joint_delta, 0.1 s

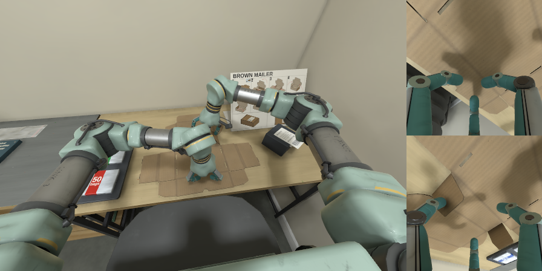R joints 85 26 -86 85 -118 97 99, 556 -78 67, 0 22 -98, -33 92 21, 105, tips 0 -66 147, 44 30 146, -55 31 146. L joints 79 9 -88 117 -143 111 63, 371 -56 34, 10 -11 -99, 98 -13 11, 39, tips 0 22 131, 26 -15 133, -26 -15 132. Torso joints 296. Base. Camera 107 -12 532, 69 -9 -72, -13 -99 0

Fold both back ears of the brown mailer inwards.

R525468441482478531443499t500505500i506502501m500500501 L497452479522480560595502t500505501i500501501m500500500 B500500500
